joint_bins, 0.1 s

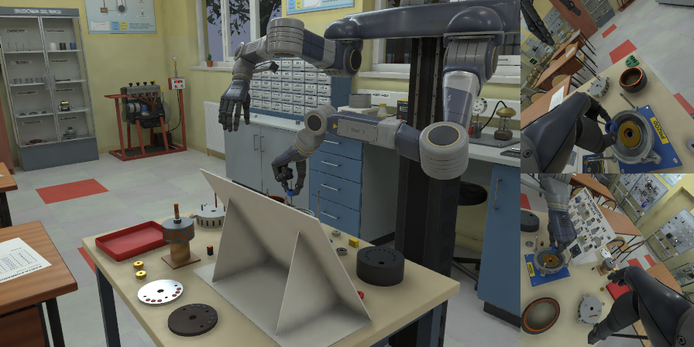R joints -10 103 94 111 -74 -108 -133, 382 -350 1133, 0 0 -100, 82 57 0, 96, tips 15 -12 123, 21 106 124, 4 106 125, -13 107 122, -28 104 102. L joints 17 56 -87 94 60 -58 -6, 381 -105 980, 0 0 -100, -17 99 0, 10, tips 16 -30 124, 16 -65 125, 7 -45 63, -10 -43 56, -22 -42 51. Torso joints 698. Base. Camera 1115 777 1360, -56 -78 -28, -81 59 -3

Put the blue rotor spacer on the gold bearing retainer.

128 128 128 128 128 128 128 255 128 128 128 128 128 128 128 128 128 128 128 128 128 128 128 129 122 123 123 124 135 125 0 128 128 128 128 128 128 128 128 128 128 128 128 128 128 128 128 128 128 128
